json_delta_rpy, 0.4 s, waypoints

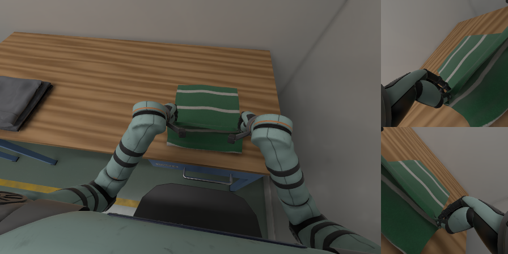R 395 -125 903, 3 1 -100, 100 4 3, 0, tips 15 38 103, 18 49 106, 4 42 102. L 394 122 903, 3 0 -100, -100 4 -3, 0, tips 13 -38 102, 20 -49 105, 3 -48 105. Base. Head 8 55. Camera 114 10 1383, 48 8 -87, 14 -99 -1

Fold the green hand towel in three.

{"right": {"position": {"x": -3.0, "y": -0.1, "z": 1.2}, "rotation": {"roll": 0.0, "pitch": -0.2, "yaw": 0.0}, "thumb": {"thumb_x": 1.9, "thumb_y": 24.3, "thumb_z": -14.4}, "index": {"index_x": -1.1, "index_y": -22.3, "index_z": -10.8}, "middle": {"middle_x": 0.2, "middle_y": -3.9, "middle_z": -2.1}}, "left": {"position": {"x": -3.1, "y": 0.1, "z": 1.1}, "rotation": {"roll": 0.0, "pitch": -0.2, "yaw": 0.0}, "thumb": {"thumb_x": 3.9, "thumb_y": -22.8, "thumb_z": -12.5}, "index": {"index_x": -3.9, "index_y": 20.3, "index_z": -10.2}, "middle": {"middle_x": 0.9, "middle_y": 9.2, "middle_z": -4.5}}, "base": {"forward": -0.3, "left": 0.0, "turn_left": 0.0}}
